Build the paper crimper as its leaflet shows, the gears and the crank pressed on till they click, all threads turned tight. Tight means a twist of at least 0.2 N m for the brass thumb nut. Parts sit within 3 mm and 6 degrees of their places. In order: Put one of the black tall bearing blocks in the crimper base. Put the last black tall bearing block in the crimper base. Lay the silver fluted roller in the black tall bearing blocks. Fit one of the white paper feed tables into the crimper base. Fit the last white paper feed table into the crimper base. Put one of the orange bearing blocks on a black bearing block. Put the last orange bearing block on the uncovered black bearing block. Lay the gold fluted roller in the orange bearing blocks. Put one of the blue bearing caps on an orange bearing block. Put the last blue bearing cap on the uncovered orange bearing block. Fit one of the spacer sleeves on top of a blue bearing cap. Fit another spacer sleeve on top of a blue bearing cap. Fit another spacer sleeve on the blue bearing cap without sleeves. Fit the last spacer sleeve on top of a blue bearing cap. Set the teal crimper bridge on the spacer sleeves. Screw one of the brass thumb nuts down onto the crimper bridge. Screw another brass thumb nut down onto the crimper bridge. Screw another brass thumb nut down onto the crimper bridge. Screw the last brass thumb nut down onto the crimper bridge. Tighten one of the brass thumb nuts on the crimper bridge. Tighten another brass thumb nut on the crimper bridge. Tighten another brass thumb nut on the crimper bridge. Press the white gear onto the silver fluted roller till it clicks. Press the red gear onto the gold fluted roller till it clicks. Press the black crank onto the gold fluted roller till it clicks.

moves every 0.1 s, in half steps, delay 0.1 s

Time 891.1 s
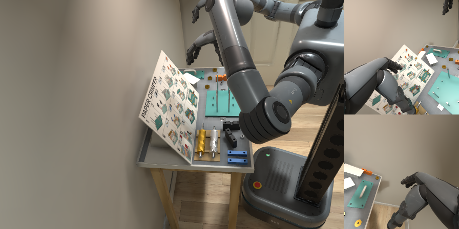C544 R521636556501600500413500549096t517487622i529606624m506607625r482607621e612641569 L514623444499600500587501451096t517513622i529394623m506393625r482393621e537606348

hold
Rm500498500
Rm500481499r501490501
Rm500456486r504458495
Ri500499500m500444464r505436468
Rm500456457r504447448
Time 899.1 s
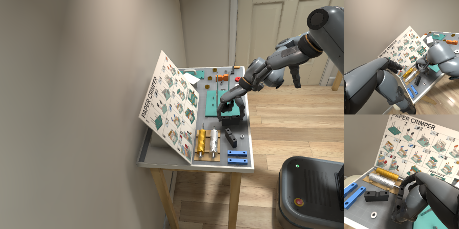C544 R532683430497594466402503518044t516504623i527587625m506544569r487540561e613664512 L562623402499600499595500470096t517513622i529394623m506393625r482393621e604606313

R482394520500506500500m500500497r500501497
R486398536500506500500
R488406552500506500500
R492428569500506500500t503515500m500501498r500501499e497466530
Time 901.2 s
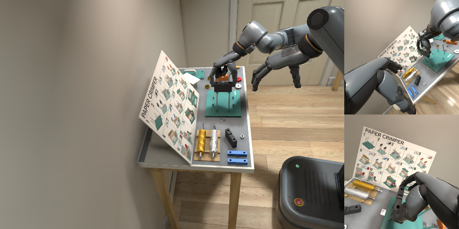C544 R529659454494595468404503528045t516504623i527587625m506545564r487542557e613655521 L562623402499600499595500470096t517513622i529394623m506393625r482393621e604606313

R500500500
hold
R500502500
R500520500
R500542500
R500552502
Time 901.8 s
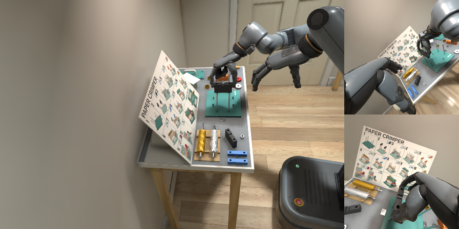C544 R529662454494595468404503527045t516504623i527587625m506545564r487542557e614657521 L562623402499600499595500470096t517513622i529394623m506393625r482393621e604606313

R500554500
R502556500500502500500
R502556500
R500554500
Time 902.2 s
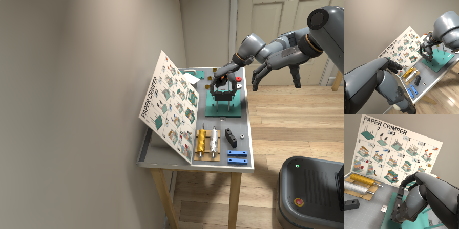C544 R529673455493595468404503528045t517504623i527587625m506545564r487542557e617661521 L562623402499600499595500470096t517513622i529394623m506393625r482393621e604606313

R500554500
R500552500
R500548500498500500500e514512502
R500534500
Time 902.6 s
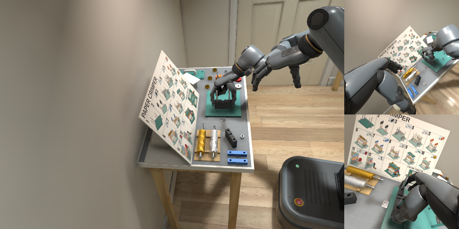C544 R529685454493595469404503528045t517504623i527587625m506545564r487542557e621666521 L562623402499600499595500470096t517513622i529394623m506393625r482393621e604606313

R500522500
R500508500
hold
hold
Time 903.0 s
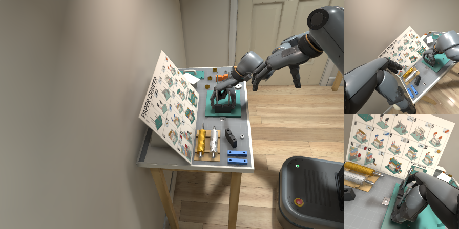C544 R529690454493594468404503528045t517504623i527587625m506545564r487542557e622667521 L562623402499600499595500470096t517513622i529394623m506393625r482393621e604606313

Rt502511500i499489500r500501500
Rt501504500i500496500r500501500
Rt500499500i500501500r500499500
Rt500499500i500501500r500499500
Rt500498500i500502500
Rt500498500i500502500
Rt500496500i500506500m500500502r500500502
Ri500504500m500499505r500499505
Rt500499500m500498507r500498506
Rm500499508r500499506
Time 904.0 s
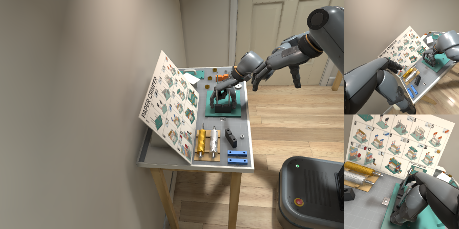C544 R529690454493594468404503528053t516499623i528593625m506545566r487541559e622667521 L562623402499600499595500470096t517513622i529394623m506393625r482393621e604606313

R500498500r500500505
R500484500m500500504
R502470500m500500502r500500502
R500464500r500500501
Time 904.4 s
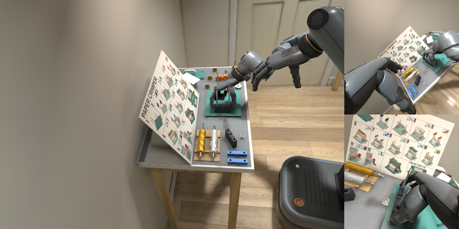C544 R529689454493594468404503528052t517500623i528593625m506544574r487540565e622667521 L562623402499600499595500470096t517513622i529394623m506393625r482393621e604606313

R500470500
R500482500
hold
hold
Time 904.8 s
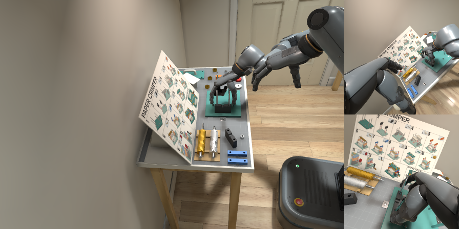C544 R529683454493594468404503528052t517500623i528593625m506543575r487540566e620665522 L562623402499600499595500470096t517513622i529394623m506393625r482393621e604606313

hold
Re493480513
R502500498e488450534
Re483428542
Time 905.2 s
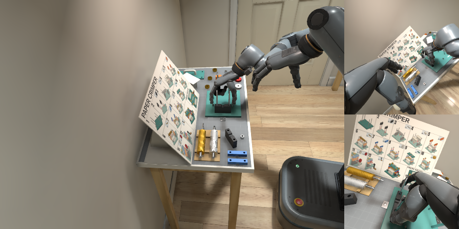C544 R529683454493594468404503528052t517500623i528593625m506543575r487540566e620663523 L562623402499600499595500470096t517513622i529394623m506393625r482393621e604606313

Re482418540
Re484416534
R500500500e483416526
Re484418518
